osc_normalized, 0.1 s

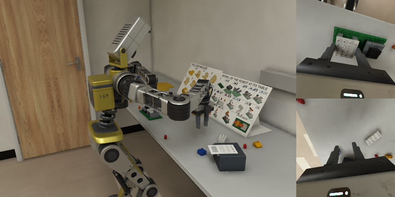R 370 -331 112, 0 0 -100, 99 15 0, 40. L 288 128 57, 1 0 -100, -1 100 0, 63. Base. Camera -290 -1291 644, 34 89 -32, 93 -37 -4

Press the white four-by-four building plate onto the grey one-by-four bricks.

[0.000, 0.000, 0.000, 0.000, 0.000, 0.000, 0.27, 0.000, 0.000, 0.000, 0.000, 0.000, 0.000, 0.04, 0.000, 0.000, 0.000]
